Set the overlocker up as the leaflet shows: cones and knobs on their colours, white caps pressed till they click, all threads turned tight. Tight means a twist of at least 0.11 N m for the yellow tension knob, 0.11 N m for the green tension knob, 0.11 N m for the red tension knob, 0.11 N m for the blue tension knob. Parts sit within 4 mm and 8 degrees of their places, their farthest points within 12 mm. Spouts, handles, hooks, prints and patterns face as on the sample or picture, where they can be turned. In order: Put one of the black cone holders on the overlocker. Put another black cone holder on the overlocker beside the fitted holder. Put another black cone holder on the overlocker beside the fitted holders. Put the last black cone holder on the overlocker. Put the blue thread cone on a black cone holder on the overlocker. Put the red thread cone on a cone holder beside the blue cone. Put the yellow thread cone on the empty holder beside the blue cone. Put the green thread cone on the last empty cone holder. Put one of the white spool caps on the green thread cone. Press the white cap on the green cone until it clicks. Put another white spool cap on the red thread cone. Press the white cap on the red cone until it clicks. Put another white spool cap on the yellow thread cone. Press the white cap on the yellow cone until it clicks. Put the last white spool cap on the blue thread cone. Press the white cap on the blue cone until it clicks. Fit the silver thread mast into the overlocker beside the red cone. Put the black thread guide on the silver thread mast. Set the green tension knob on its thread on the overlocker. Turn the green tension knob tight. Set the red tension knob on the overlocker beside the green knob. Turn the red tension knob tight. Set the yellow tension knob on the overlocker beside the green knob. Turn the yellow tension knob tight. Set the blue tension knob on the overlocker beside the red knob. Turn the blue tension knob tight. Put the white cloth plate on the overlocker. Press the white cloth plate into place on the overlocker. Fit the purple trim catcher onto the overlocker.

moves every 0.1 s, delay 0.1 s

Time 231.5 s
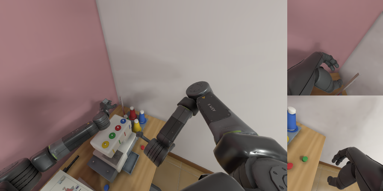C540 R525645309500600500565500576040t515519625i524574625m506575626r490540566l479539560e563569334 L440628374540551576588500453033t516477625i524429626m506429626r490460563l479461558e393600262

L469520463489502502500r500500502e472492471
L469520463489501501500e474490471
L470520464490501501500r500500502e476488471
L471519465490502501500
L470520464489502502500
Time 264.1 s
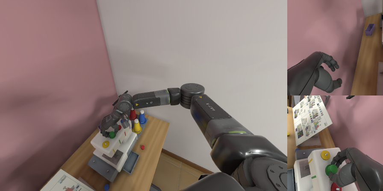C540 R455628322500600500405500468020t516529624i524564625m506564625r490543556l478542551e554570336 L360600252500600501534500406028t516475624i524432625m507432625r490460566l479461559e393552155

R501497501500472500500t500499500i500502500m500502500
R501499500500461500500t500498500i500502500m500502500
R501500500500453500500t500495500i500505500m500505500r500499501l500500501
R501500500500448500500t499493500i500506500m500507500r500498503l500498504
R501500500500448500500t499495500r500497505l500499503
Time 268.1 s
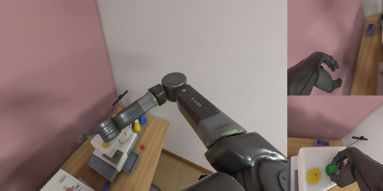C540 R455629322500600499481501598019t512530623i524564624m506564623r490540562l479540555e528559334 L360600252500600501534501406028t516475624i524432625m507432625r490460566l479461559e393552155

R500499502501553500500t508533486r500500497l500500498
R500499502500553500500l500500498
R501499502500553500500t509532486i497486495r500501497l500501498
R501499502500553499500t509531487m500488495l500501498e469504483
R501499502500552499500e471490485
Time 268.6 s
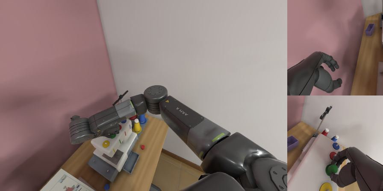C540 R455629322500600500571500571019t513530623i523565625m505564624r490541558l478541552e511567326 L361600252500600501534501406028t516475624i524432625m507432625r490460566l479461559e394552155

R501499503500553500500t508530488m500489496r500501499l500501499e477488487
R501499503500553500500l500501499e485494490
R502499503500553500500r500501499e489500492
R502499502500553500500t507529488r499501499
R502499502500553500500
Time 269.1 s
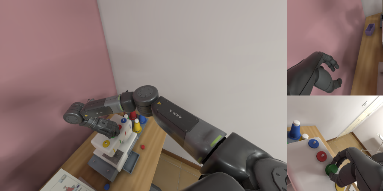C540 R455629322500600500600500491019t514530624i523565625m505563624r490542556l478542551e504565322 L361600252500600501534501406028t516475624i524432625m507432625r490460566l479461559e394552155

R502499502500553500500
R502499502500553500500
R503499502500552500500
R503499502500553500500
R503499501500553500500
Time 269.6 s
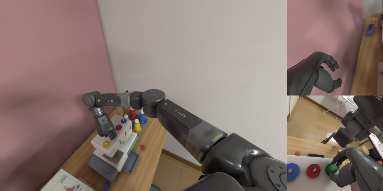C540 R455629322500600500540500408019t514530624i523565625m505563624r490542556l478542551e515572327 L361601252500600501534500406028t516475624i524432625m507432625r490460566l479461559e394552155

R503499501500553501500
R502499501500553501500t506528489i499486496r500501500
R502499500499553500500
R502499500499553500500
R502499500500552501500
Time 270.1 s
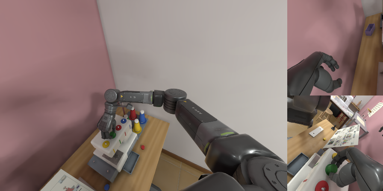C540 R455629323501600500446501416019t515530624i524565625m505563624r490543556l478542551e540576334 L361601252500600501534500406028t516475624i524432625m507432625r490460566l479461559e394552155

R502499500500552501500e540483507
R502499499500545501500t505525490m500491496
R501498499500537501500i497486495
R500498498499521501500t505524491
R500498499499508501500
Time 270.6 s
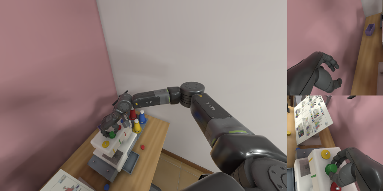C540 R455629323500600501404500471019t515531624i524566625m505563624r490543556l478542551e553569336 L360600252500600501534500406028t516475624i524432625m507432625r490460566l479461559e393552155

hold
hold
R500496499500498500500t503520493i498489497m500493497
R500495499500494500500t501507498i499496499m500498499
R500495499500483500500t500499500i500501500m500501500
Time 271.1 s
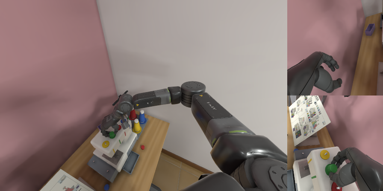C540 R455629322500600500405500470020t515530624i523566625m505563624r490543556l478542551e554568336 L360600252500600501534500406028t516475624i524432625m507432625r490460566l479461559e393552155

R501495499500471500500t500499500i500501500
R501496499500461500500t500499500i500502500m500502500
R501499500500454500500t500498500i500502500m500502500
R501500500500450500500t500493500i500506500m500506500r500499501l500499501
R501500501500449501500t500493500m501507501r500498504l500500503
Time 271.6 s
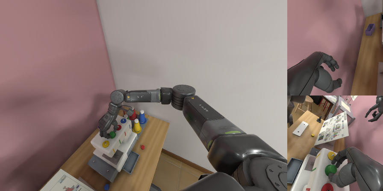C540 R455627322500600500441501419025t515527624i523569625m505566624r490543556l478542551e544572335 L360600252500600501534501406028t516475624i524432625m507432625r490460566l479461559e393552155

R501500501500449500500t500495500i500503500r500499503l500499504
R501500501500448500500r500499507l501498506
R501499500501448500500
R501499500501449500500l501499502
R502500501501449499500r500500502l500500502
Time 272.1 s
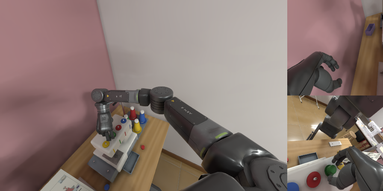C540 R455627322499600499542500409037t515521624i523573625m506572625r490541564l478540558e515570327 L361600252500600501534500406028t516475624i524432625m507432625r490460566l479461559e394552155

R502500502501449499500r500500502
R502500502502449500500
R501500501502449500500
R501499501501449500500l501499501
R502499501500449500500e497492499
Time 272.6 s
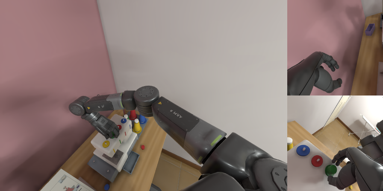C540 R455628322500600500596500473037t515521624i523573625m506572625r490541566l478540559e505565322 L361600252500600501534500406028t516475624i524432625m507432625r490460566l479461559e394552155

R502500501500449500500
R501500501500448500500e509498506
R501499501500448500500e513503508
R501500500500449500500e519506511
R501500500500450500500e523510512
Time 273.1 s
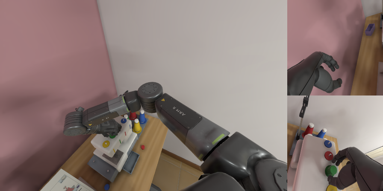C540 R455628323500600500577500564037t515521624i523573625m506572625r490541566l479539560e508563325 L361600252500600501534500406028t516475624i524432625m507432625r490460566l479461559e394552155

R501500500500450500500
R500499501500449500500
R501499501500449500500e532484514
R501499500500449500500e538491514
R501499500500450501500
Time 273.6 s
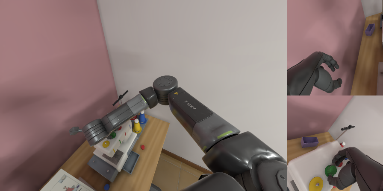C540 R455628323501600500491500600037t515521624i523573625m506572625r490541566l479539560e523560332 L361600252500600501534501406028t516475624i524432625m507432625r490460566l479461559e394552155

R501500501500456501500e536484509
R501499501500464500500
R501499501500478500500
hold
hold
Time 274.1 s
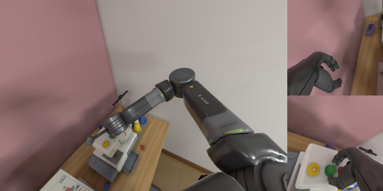C540 R455627322500600501434500575037t515521624i523573625m506572625r490541566l479539560e540554336 L360600252500600501534500406028t516475624i524432625m507432625r490460566l479461559e393552155

R500502501t500502500i500498500m500498500
R501504501499501500500t500507500i500493500m500492500
R501503501499502500500t500508500i500492500
R501501501500506500500t500509499i500496500m500496499r500500499l500500499
R501500500500518500500t502520494i499491497m500492496r500500497l501500497
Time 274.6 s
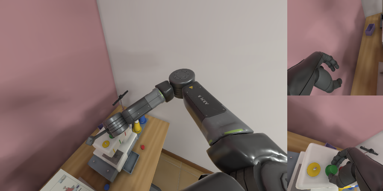C540 R455629322500600500437500578024t515527624i523566625m506565625r490541566l479539560e539555336 L361600252500600501534501406028t516475624i524432625m507432625r490460566l479461559e393552155

R500500501500530500500t503530488i498487495m500488494
R500499501500541500500t504531487i498486495m500487494r500500497l501501497
R500499502500550500500t504531487i498486495m499487495r500500497l501500497
R500499502500554500500
R500499502501554500500r500500497l500500498e463524483
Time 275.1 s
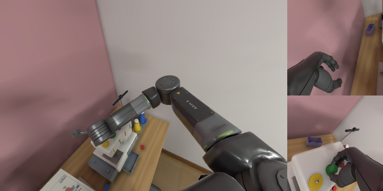C540 R455629322500600499509501600019t514530623i523564624m506564624r490540561l479539555e522562332 L361600252500600501534501406028t516475624i524432625m507432625r490460566l479461559e393552155

R501499502501554500500t506530487l500500498
R501499502500553500500e469510483
R501499502500553500500m500487494r500501497l500501498e471494485
R501499502500554499500e475488486
R502499502500554500500e480491488
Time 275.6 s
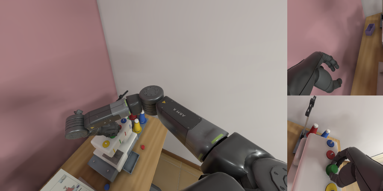C540 R455629322500600500583500556018t514530623i523564624m505564624r490541558l479540553e510567325 L361600252500600501534501406028t516475624i524432625m507432625r490460566l479461559e394552155

R502499502500554500500e487497491
R502499502500554500500r500501499l500501499
R502499502500554500500
R502499501500553500500
R502499501500553500500r499501499l500501500
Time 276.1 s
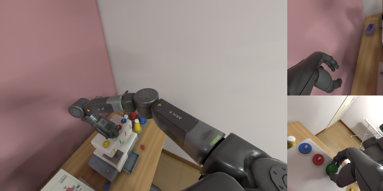C540 R455629322500600500592500460018t515531623i523565624m505564624r490542557l478541551e505568321 L361601252500600501534500406028t516475624i524432625m507432625r490460566l479461559e394552155

R502499501499554501500e522507513
R502499501500554501500
R502499500500553500500
R502499500499551500500
R502499500499546501500
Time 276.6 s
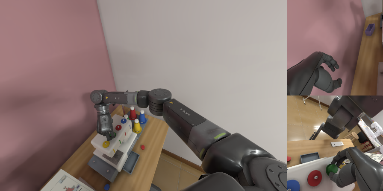C540 R455629322501600500509500400018t514531623i524565624m505564624r490543556l478542551e523573330 L361601252500600501534500406028t516475624i524432625m507432625r490460566l479461559e394552155

R501498500500541501500
R501498500500536501500
R500498500500531501500
R500498500499527500500t510529487m500485493
R499498500500524500500
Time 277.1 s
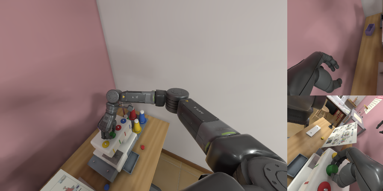C540 R455629322500600500452500412018t509531623i524564624m506566624r489543556l478542551e538575334 L360600252500600501534500406028t516475624i524432625m507432625r490460566l479461559e393552155

R499498500500521501500t515528488
R501498500500516501500
R501498500500510501500t516528489m499488495
R501498500500504500500
Rt517527489
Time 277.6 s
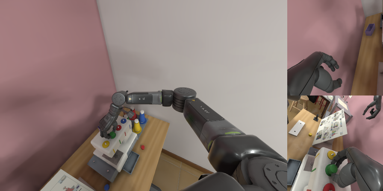C540 R455629322500600500429500429017t508532623i524564624m506563623r489543556l478542551e546575334 L360601252500600501534500406028t516475624i524432625m507432625r490460566l479461559e393552155

Rt518526490i497487496m499489496
Rt513519494i498491497m500492497
Rt505507499i499497499m500497499
Rt499500500i500501500m500501500
Rt500499500m500502500
R502499500t501499500i500502500m500502500
Rt501498500i500502500m500502500
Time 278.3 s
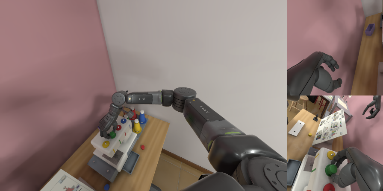C540 R455629322500600500429500430021t507529623i525566625m506565624r489543556l478542551e546575335 L361601252500600501534500406028t516475624i524432625m507432625r490460566l479461559e393552155

Rt502493500i500506500m500506500r500499501l500499501
Rt506485501i500512501m500512501r501497503l500500503
Rt506487501i499511501m500512501r500498506l500499504
Rt505492501r500499504l501498506
Ri499502500r500500503
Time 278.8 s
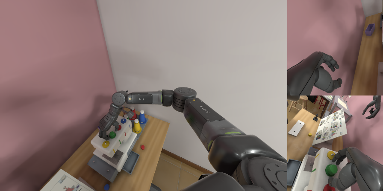C540 R455629322500600500429500430048t513515624i524578626m506578625r490540561l478540555e546575335 L360601252500600501534500406028t516475624i524432625m507432625r490460566l479461559e393552155

Rr500500502l500500502
R501498500t501500500r500500502l500500502
R501489500r500500502
R502480501500499500500r500500502l501499502
R510481502500495500500r500500502
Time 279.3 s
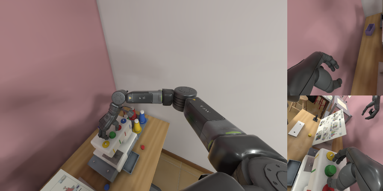C540 R455625322500600500429500429049t515515624i524578625m506579625r490540564l478539559e547573335 L360601252500600501534500406028t516475624i524432625m507432625r490460566l479461559e393552155

R519489503500490500500r500500502
R527498504500485500500
R532505505500482500500
R535513505500481500500
R535520506500481500500
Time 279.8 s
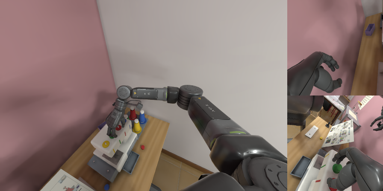C540 R467624324500600500448500415049t515515624i524579625m506579625r490540566l479539560e552572335 L361601252500600501534500406028t516475624i524432625m507432625r490460566l479461559e393552155

R535526506499480500500
R534529505499481499500
R534534505500481499500
R533539505500482500500
R528545505500484500500
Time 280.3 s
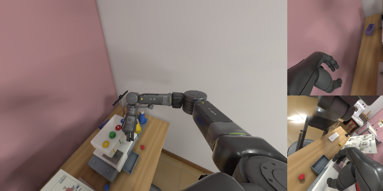C540 R486640327500600500482500402049t515515624i524579625m506579625r490540566l479539560e559578333 L360601252500600501534500406028t516475624i524432625m507432625r490460566l479461559e393552155

R523549504500487500500
R520551503501489500500
R518552503501490500500
R513553502500493500500
R508552502500495500500
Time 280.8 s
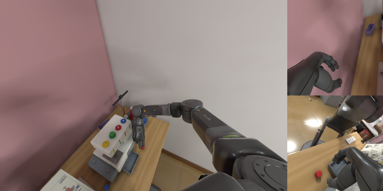C540 R497671329500600499505499400049t515515624i524579625m506579625r490540566l479539560e557592329 L360601252500600501534501406028t516475624i524432625m507432625r490460566l479461559e393552155

R505541501
R502527500
R501515500
hold
hold
